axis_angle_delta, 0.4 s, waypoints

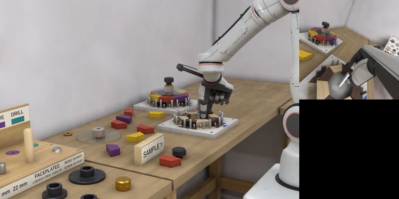R 518 -302 47, 23 -15 -96, 7 -98 17, 15, tips 22 40 176, 23 89 177, 9 64 89, -14 61 79, -31 60 72. Base. Camera -227 1308 503, 52 -83 -22, -85 -53 -1

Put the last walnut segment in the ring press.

position: -0.1 0.2 1.7; rotation: 0.34 -0.18 -0.92 0.2; gripper: 2.2; thumb: 0.1 0.0 0.0; index: -0.2 1.3 0.1; ring: 0.0 0.0 0.0; little: -0.1 0.0 0.0
base: 0.0 0.0 0.0
